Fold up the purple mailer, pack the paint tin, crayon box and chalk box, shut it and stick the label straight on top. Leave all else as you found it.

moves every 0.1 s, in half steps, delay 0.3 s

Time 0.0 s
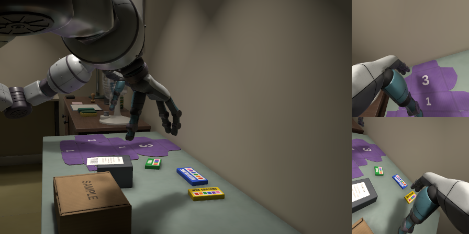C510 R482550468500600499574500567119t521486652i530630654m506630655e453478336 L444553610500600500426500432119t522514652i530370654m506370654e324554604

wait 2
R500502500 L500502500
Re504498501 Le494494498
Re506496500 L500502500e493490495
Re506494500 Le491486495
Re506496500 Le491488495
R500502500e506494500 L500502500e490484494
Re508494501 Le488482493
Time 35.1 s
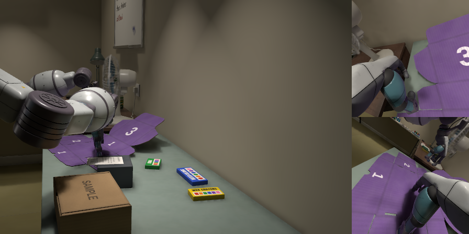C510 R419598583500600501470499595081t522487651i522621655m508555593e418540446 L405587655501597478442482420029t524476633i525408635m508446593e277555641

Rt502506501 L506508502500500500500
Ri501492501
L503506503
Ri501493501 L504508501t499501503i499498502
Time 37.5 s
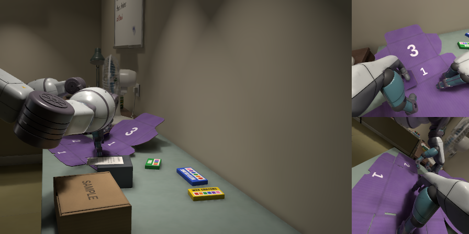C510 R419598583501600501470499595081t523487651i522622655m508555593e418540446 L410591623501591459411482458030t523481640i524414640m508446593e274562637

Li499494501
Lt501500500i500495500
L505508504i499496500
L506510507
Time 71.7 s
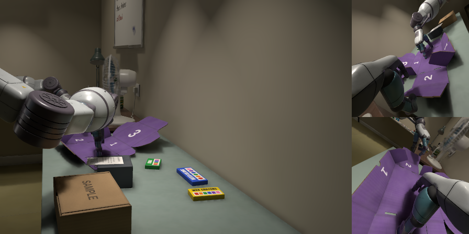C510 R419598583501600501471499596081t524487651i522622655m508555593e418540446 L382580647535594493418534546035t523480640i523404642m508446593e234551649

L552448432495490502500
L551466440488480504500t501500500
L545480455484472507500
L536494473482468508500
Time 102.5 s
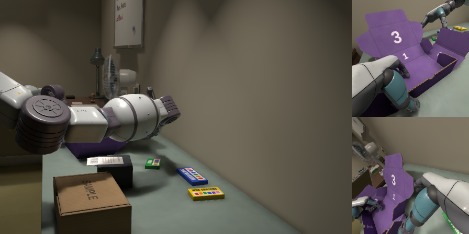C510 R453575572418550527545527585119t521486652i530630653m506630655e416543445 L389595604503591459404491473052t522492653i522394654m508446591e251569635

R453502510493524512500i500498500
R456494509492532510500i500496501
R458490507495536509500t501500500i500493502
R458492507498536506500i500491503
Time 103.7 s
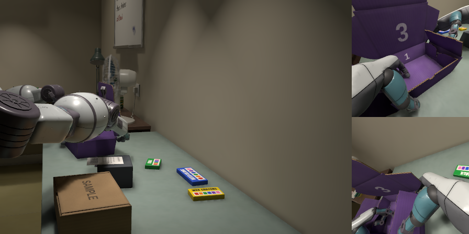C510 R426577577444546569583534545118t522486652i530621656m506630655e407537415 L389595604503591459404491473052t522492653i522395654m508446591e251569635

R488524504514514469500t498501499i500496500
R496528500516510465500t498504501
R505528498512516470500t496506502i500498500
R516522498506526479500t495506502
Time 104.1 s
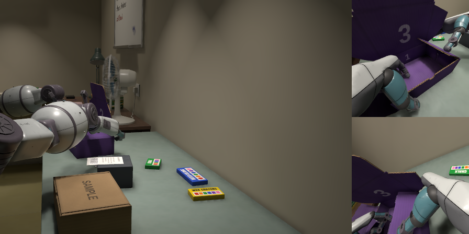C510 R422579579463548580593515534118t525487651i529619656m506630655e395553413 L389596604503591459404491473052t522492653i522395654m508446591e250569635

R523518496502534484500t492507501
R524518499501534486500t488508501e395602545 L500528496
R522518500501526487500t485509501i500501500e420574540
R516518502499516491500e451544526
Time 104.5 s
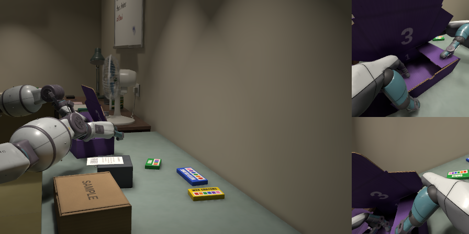C510 R424581578482546587597496522119t530485651i530617656m506630655e376572415 L389595604503591459404491473052t522492653i522394654m508446591e251569635

Rt481507500e470524516
Rt480507500
Rt483505499
hold
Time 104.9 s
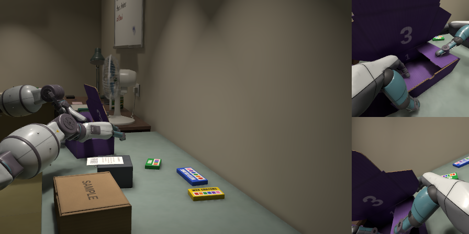C510 R426581577495546589599494509117t532487651i529619656m506630655e368579419 L389595604503591459404491473052t522492653i522394654m508446591e251569635

R507510503494504493500
R506512500486512492500
R504512500479520494500t492503500
R504512500473526492500t493503500
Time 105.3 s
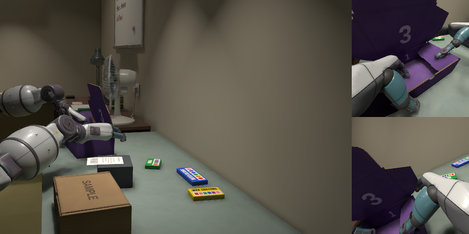C510 R427582578497546589599492507114t518490652i529619656m506630655e367581420 L389595604503591459404491473052t522492653i522394654m508446591e251569635

R504512500471528491500t495502500
R503512499471528491500t497503500
R502512501469526490500t498503500i501500500e491528563
R501514503468524490500t499502500i500507499e501522565
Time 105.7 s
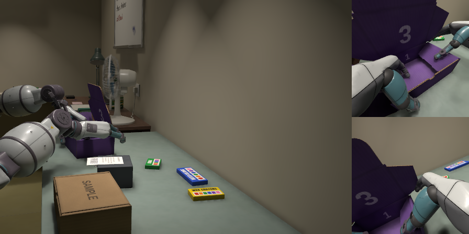C510 R427583576511559580599489494114t516490652i529619656m506630655e362588430 L389595604503591459404491473052t522492653i522394654m508446591e251569635

R503516503468522490500i500510498e504518566
R505514504466520489500t499501500i500509498e504514566
R505512504463520490500t500501500e509510566
R506512502464520493500e513506567
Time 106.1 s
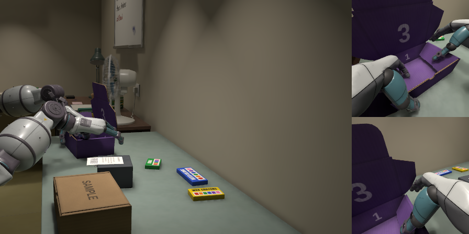C510 R427584575528573563596481479114t518492652i530623656m506630655e361593443 L389595604503591459404491473052t522492653i522394654m508446591e251569635

R506512500466518493500t500501500
R507510498466518493500t500501500
R507508498466520493500t500501500
R508508497467520491500t499500500
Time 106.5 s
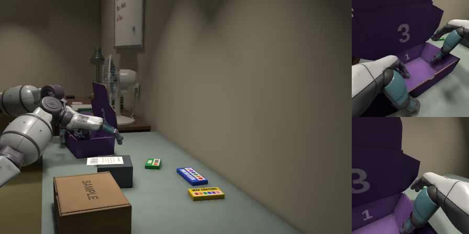C510 R428586574540583539591469471117t520492652i530628654m506630655e362594456 L389595604503591459404491473052t522492653i522394654m508446591e251569635

R508508497468520490500t499501500e492506555
R509506493469518486500e473514552
R507506494476514489500e473512537
R508506497488506493500e487506516
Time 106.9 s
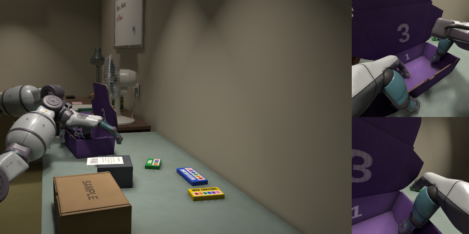C510 R429587572549586512584457467118t522490651i530628654m506630655e363595469 L389595604503591459404491473052t522492653i522394654m508446591e251569635

R510506497
Rt495503501
hold
R508506497t494504501
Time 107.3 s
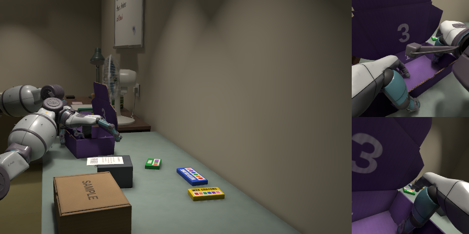C510 R429587571554584497578448466119t524489651i530628654m506630655e359597474 L389595604503591459404491473052t522492653i522394654m508446591e251569635

R510504491497498501500t493505501e492502493
R511500487e483506493
R510496485497498501500t491506501e481508493
R511496483t490507501e482508491
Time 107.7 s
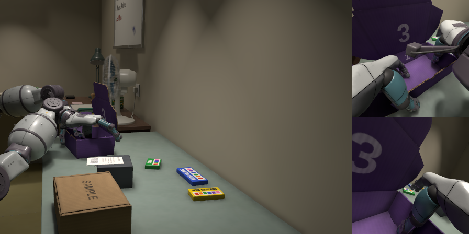C510 R429586570554584497579449466119t526486651i530628654m506630655e358597475 L389595604503591459404491473052t522492653i522394654m508446591e251569635

R510500485497496501500t489509501e479508492
R509508488t488509501e480506490
R507514492
R507516492t487507500
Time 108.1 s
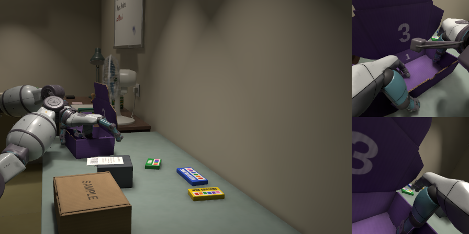C510 R430586568553585497580449467119t525485651i530628654m506630655e354599475 L389596604503591459404491473052t522492653i523394654m508446591e251569635

hold
R509514493t486506500
Rt485506499
R508510497t484506499
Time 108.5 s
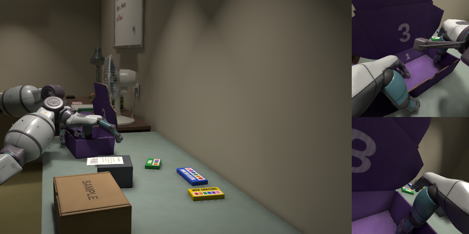C510 R430586567552585498580451466119t526487652i530628654m506630655e351600475 L389596604503591459404491473052t522492653i524394654m508446591e251569635

R502502505
R499496513
R495490518t489506500
R493490517t494505500
R498494510t499504501
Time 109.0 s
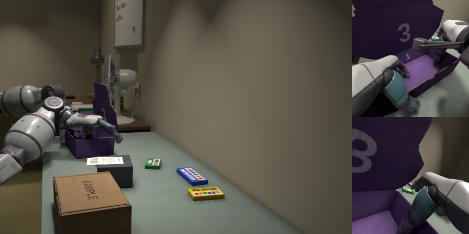C510 R429586568552585498580450466119t520488651i530628654m506630655e351600477 L389596604503591459404491473052t522492653i524394654m508446591e251569635

Rt503502501
Rt507500501
hold
Rt502497500
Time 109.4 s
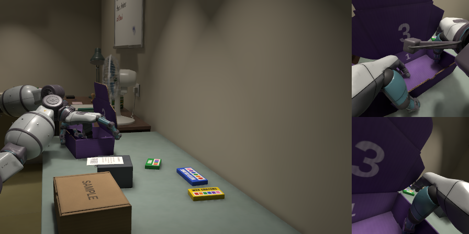C510 R428584571553585497580449468117t513492651i530628654m506630655e351599478 L389596604503591459404491473052t522492653i524394654m508446591e251569635

Rt500495500
Rt500495500
hold
Rt503499500
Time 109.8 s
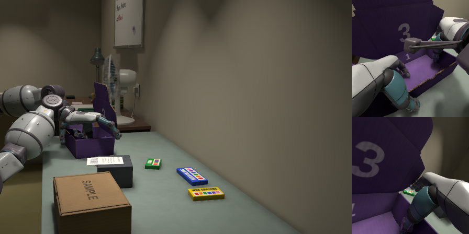C510 R428584571553585497580449468118t519491652i530628654m506630655e352599478 L389596604503591459404491473052t522492653i524394654m508446591e251569635

R501504503499500502500t502502501i500498500m500497500
R498508499500502504500t502504501i500495500m500495500
R496510499503504508500t500506501i500497500
R496510499503504508500i500501499m500495500
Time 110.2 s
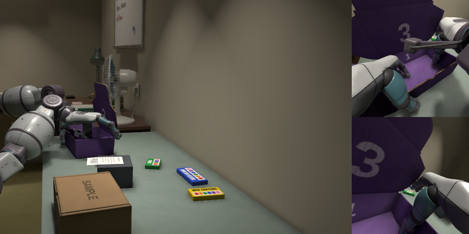C510 R428584571553585497580449468119t520487652i530628654m506630655e351599478 L389596604503591459404491473052t522492653i524394654m508446591e251569635

R496510499503504508500t500505501m500495500
R496512499503502508500m500495500
R496510500503502508500i501510497m500495500
R497510501503504510500m500495500
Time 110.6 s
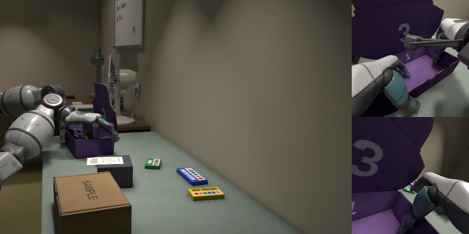C510 R427586570549587498582454465109t521492653i529618657m506624654e349600480 L389596604503591459404491473052t522492653i524394654m508446591e251569635

R499510502503506510500t500501499m500495500
R499510502503504508500t500503499i500506498m500495500
R497510501502504507500m500495500
R497510501501504509500t500504500m500495500
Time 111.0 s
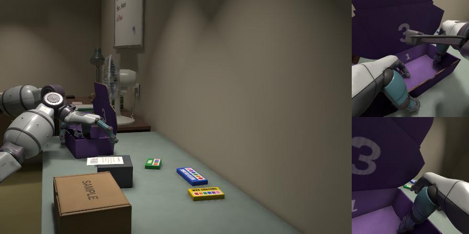C510 R425587570543590499583460462105t521495654i530622656m506618654e347600482 L389596604503591459404491473052t522492653i524394654m508446591e251569635

R499508502503504510500t500505500m500495500e500500511
R499510502503504508500t500506500m500495500
R499510502503504508500t500505500m500495500
R499508504503504508500t500505500m500495500
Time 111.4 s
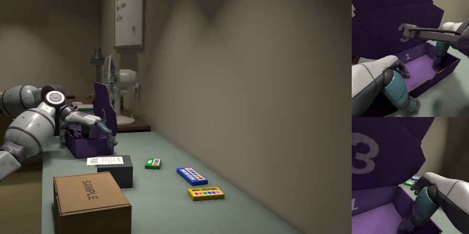C510 R424589570537593500584466459098t522499653i530623656m506612654e346601484 L389596604503591459404491473052t522492653i524394654m508446591e251569635

R499508504503504508500t500505500m500495500
R499510504503504510500t500505500m499495500
R499510502501504509500t500504500m499495500
R499508504502504507500t500504500m500495500
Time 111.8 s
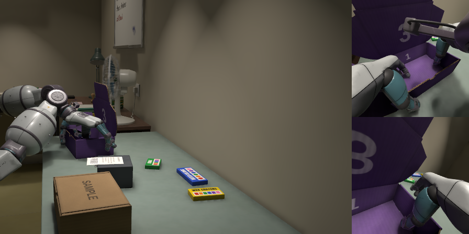C510 R423590570532595501585472455088t522506653i530623656m506605654e344601486 L389596604503591459404491473052t522492653i524394654m508446591e251569635

R497508503504504506500t500504500m500495500
R497508501504504506500t500504500m500495500
R499508502503504508500t500504500m500495500
R499508502503504508500t500504500m500495500
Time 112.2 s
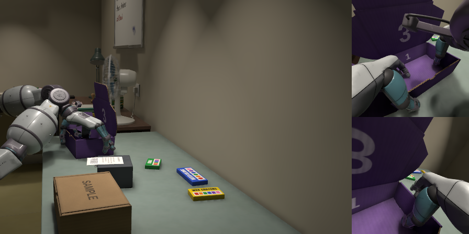C510 R422592570527596502585478452080t522511653i530623656m506599655e342601489 L389596604503591459404491473052t522492653i524394654m508446591e251569635

R499508504504504506500m500495500
R499508502502504505500t500503500m500495500
R499506502502504505500t500503500m500495500
R499506504503504508500m500495500
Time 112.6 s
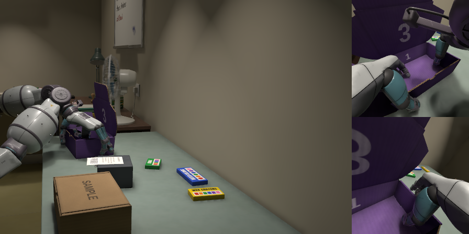C510 R421593570522597505585483449073t522515653i530623656m506593655e340601491 L389596604503591459404491473052t522492653i524394654m508446591e251569635

R499508504504504506500t500503500m500495500
R499506504t500503500m500495500
R499504502m500495500
R499504502t500503500m500495500
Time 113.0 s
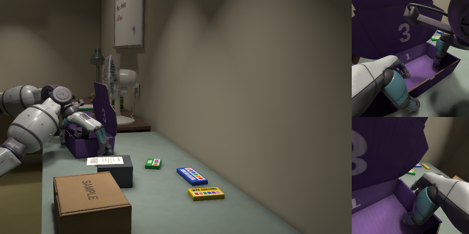C510 R420594571518598507584489446067t522518653i530623656m506587655e339601493 L389596604503591459404491473052t522492653i524394654m508446591e251569635

R499506502m500495500
R499506504499500502500t500503500m500495500
R499504504m500495500
R499504504t500503500m500495500
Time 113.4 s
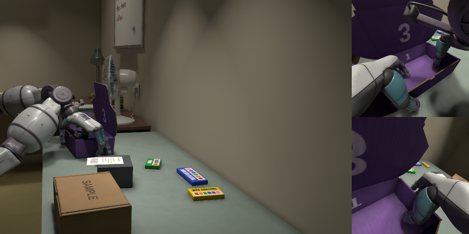C510 R419594571518598507583489446060t522521653i530623656m506581655e338601493 L389596604503591459404491473052t522492653i524394654m508446591e251569635

R499504502m500495500
Rt500503500m500495500
Rm500495500
R502504501t500503500m500495500
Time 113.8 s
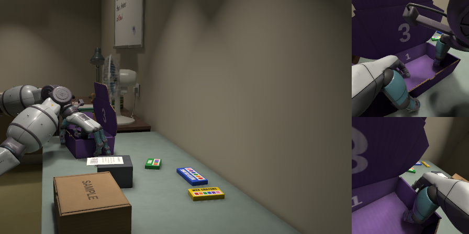C510 R418595571517598507583490446055t522524653i530623656m506575655e338601494 L389596604503591459404491473052t522492653i524394654m508446591e251569635

R503504499m500495500
Rt500503500m500495500
Rt500503500
Rt500503500
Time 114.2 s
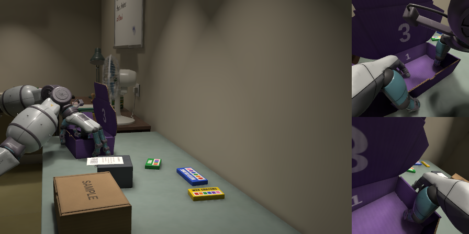C510 R418595571517598507583490446049t522527653i530623656m506569655e337601493 L389596604503591459404491473052t522492653i524394654m508446591e251569635

Rt499503500
Rt499503500
Rt500503500
Rt500503500
Rt500503500
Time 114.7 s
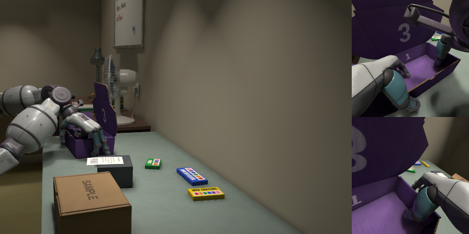C510 R418595570517598507583490446043t521531653i530623656m506565655e337601493 L389596604503591459404491473052t522492653i524394654m508446591e251569635

Rt500503500
Rt500503500
Rt500503500
Rt500500499i500503499m500499499
Rt501509497i500497501m500496498
Rt502520493i500489502m501492496
Rt503528490i500483503m501490495
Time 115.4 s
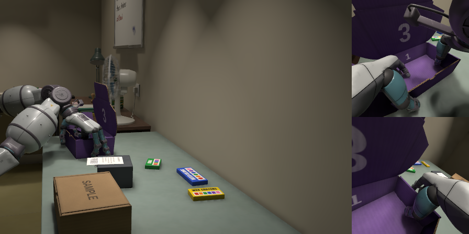C510 R418595570517598507583490446038t522536653i530623656m506564655e337601493 L389596604503591459404491473052t522492653i524394654m508446591e251569635

R504502501
Rt501514496i500497501m500496498
R504500501t499500500i500508499m500499500
Rt499497500i500511498m500500499
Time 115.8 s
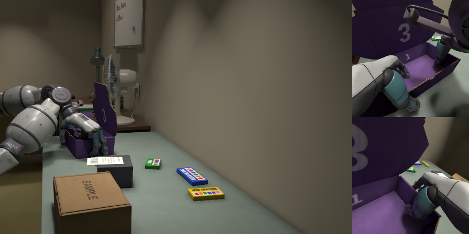C510 R418595571517598507584490446021t523543651i530607659m506561653e337601493 L389596604503591459404491473052t522492653i524394654m508446591e251569635

R504502501m500500499
Rt500498500i500505499m500501499
Rt500499500
Rt499497500i500506499m500504500
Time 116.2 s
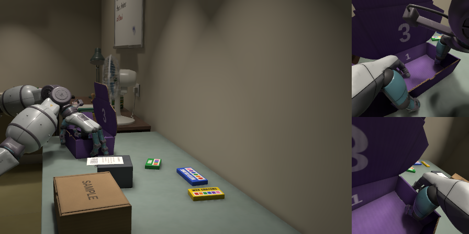C510 R418595571517598507583490446029t523539652i530614658m506562653e337601493 L389596604503591459404491473052t522492653i524394654m508446591e251569635

Rt499496500
Rm500502500
Rt499494501i500504499m500504501
Rt499490501i500506498m500508501
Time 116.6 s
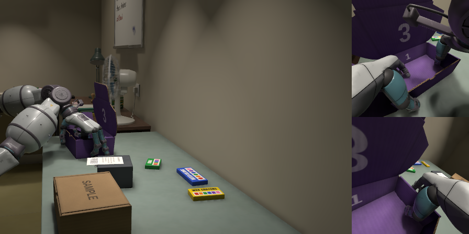C510 R418595571517598507583490446035t522536652i530619657m506565652e337601493 L389596604503591459404491473052t522492653i524394654m508446591e251569635

Rt499498502i500506498m500500502
Rt500502501i500502498
Rt500504500i500503498m500496500
Rt500505500m500496500
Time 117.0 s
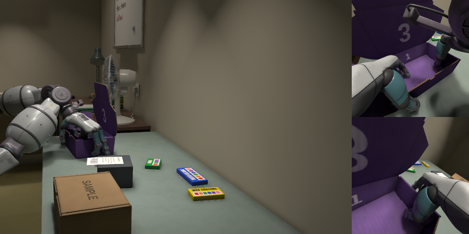C510 R418595571517598507583490446047t521528653i529620656m506571654e337601493 L389596604503591459404491473052t522492653i524394654m508446591e251569635

Rt500504500
Rt500503500
Rt500503500i501510498
Rt500503500
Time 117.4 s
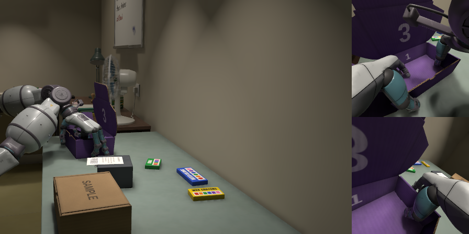C510 R418595571517598507583490446037t522534653i529618657m506565655e337601493 L389596604503591459404491473052t522492653i524394654m508446591e251569635

hold
Rt500503500
Rt500503500i500501500
Rt500504499i499494502m500498499
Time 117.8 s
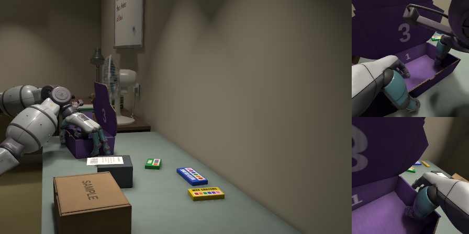C510 R418595571517598507583490446038t522537653i530627654m506564655e337601493 L389596604503591459404491473052t522492653i524394654m508446591e251569635

Rt501514495i499486503m500495497
Rt502525491i499479504m500491496
Rt502521492
hold
Rt501520492i500495500m501492495
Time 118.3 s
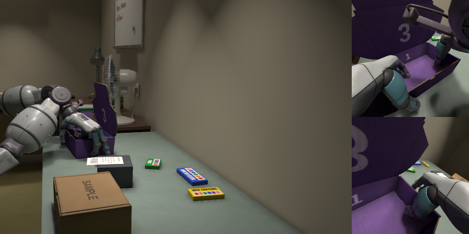C510 R418595571517598507583490446028t522542652i529618657m506562653e337601493 L389596604503591459404491473052t522492653i524394654m508446591e251569635

Rt501522491i500495500m502490494
hold
Ri500497500m502489495
hold
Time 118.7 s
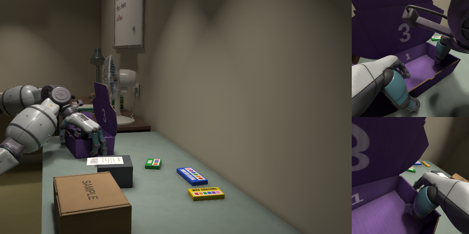C510 R417595571517598507584490446019t523545651i529605658m505562654e337601493 L389596604503591459404491473052t522492653i524394654m508446591e251569635

Rm500488494
hold
Ri500499499
Rm501487493
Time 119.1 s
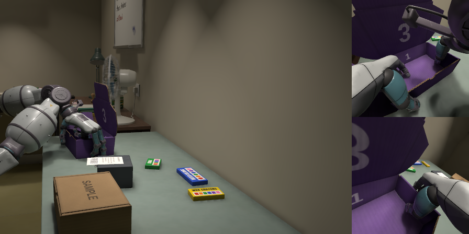C510 R417595571517598507584490446017t524545651i529601658m507563654e337601493 L389596604503591459404491473052t522492653i524394654m508446591e251569635

Rt500522491
Rt499523492i500499500m500486493
hold
Rt498523491
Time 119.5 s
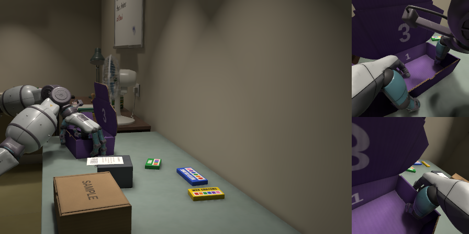C510 R417595571517598507584490446016t525545651i529600657m509563654e337601493 L389596604503591459404491473052t522492653i524394654m508446591e251569635

Rt500524491i500498499m503486493
hold
Rt500531490i500490497m503485492
Rt497533489
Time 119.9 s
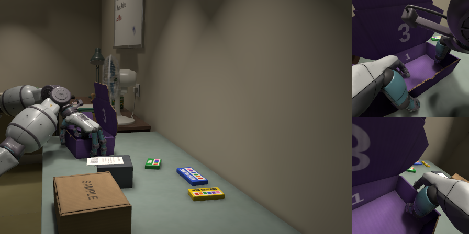C510 R417595571517598507584490446014t523546652i529599657m504562654e337601493 L389596604503591459404491473052t522492653i524394654m508446591e251569635

hold
Ri500499499m503483490
hold
R506510496m505481489
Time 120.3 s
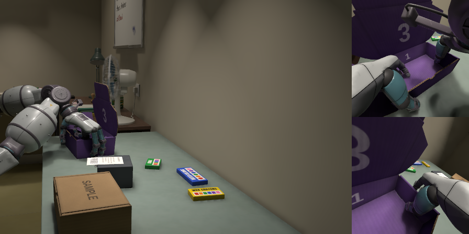C510 R417595572517598507584490446008t523548653i529589654m503564656e337601494 L389596604503591459404491473052t522492653i524393654m508446591e251569635

R505512498
R508516497
R508518497t498529488
R508520497t502532486m503485493e502502490
R508524497 L499530497
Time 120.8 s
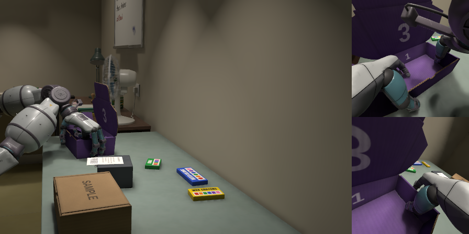C510 R417595572517598508584489446008t524549654i529590654m504564656e337601494 L389596604503591459404491473052t522492653i524393654m508446591e251569635

R508526497 Lt499500500
R510528497
hold
hold
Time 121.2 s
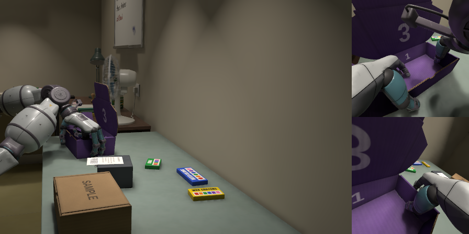C510 R417595571517598508584489447007t525550653i529590654m506565657e337601493 L389596604503591459404491473052t522491653i524392654m508446591e251569635

hold
R511528498t499519493m501490495
R513528499t500503499m500498499
R513522499t500499500m500501500
R511514498499502502500i500501500
R509510499t499500500i500502500m500502501
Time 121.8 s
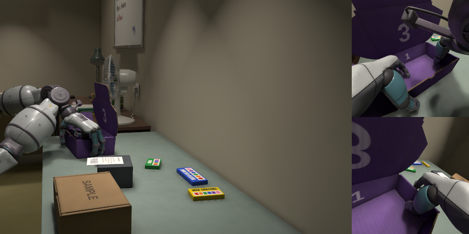C510 R417596571517598507584489447007t527550653i529590654m506566656e337601493 L389596604503591459404491473052t521492653i524392654m508446591e251569635

R508506501t499500499i500502500m500502500
R506504500t499498499i500505500m500505500
R506502500t497490499i500509500m500509498
R504502500t495483499i500512501m500513499
